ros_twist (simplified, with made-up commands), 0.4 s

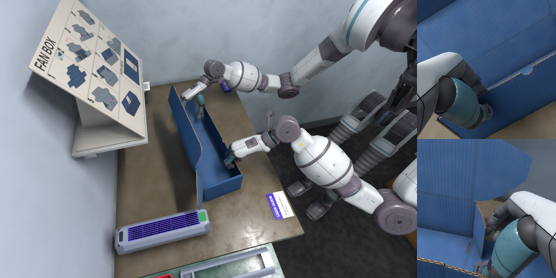R 678 -487 73, 29 39 -88, 95 -25 20, 51, tips 22 23 153, 30 95 155, 6 93 154. L 653 -160 89, 20 -14 -97, -95 20 -23, 0, tips 21 -55 151, 28 -72 154, 5 -71 153. Base. Camera 967 204 846, -29 -54 -79, -86 51 -3

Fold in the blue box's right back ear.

right_twist: {linear: {x: 0.004, y: 0.081, z: 0.025}, angular: {x: -0.54, y: -0.08, z: 0.63}}
right_gripper: {position: 0.049}
right_thumb: {thumb_x: 0.000, thumb_y: 0.000, thumb_z: 0.000}
right_index: {index_x: -0.003, index_y: -0.003, index_z: -0.001}
right_middle: {middle_x: 0.000, middle_y: 0.000, middle_z: 0.000}
left_twist: {linear: {x: 0.001, y: 0.000, z: 0.000}, angular: {x: 0.00, y: 0.00, z: 0.00}}
left_gripper: {position: 0.000}
left_thumb: {thumb_x: 0.000, thumb_y: 0.000, thumb_z: 0.000}
left_index: {index_x: 0.000, index_y: 0.000, index_z: 0.000}
left_middle: {middle_x: 0.000, middle_y: 0.000, middle_z: 0.000}
cmd_vel: {linear: {x: 0.000, y: 0.000}, angular: {z: 0.000}}
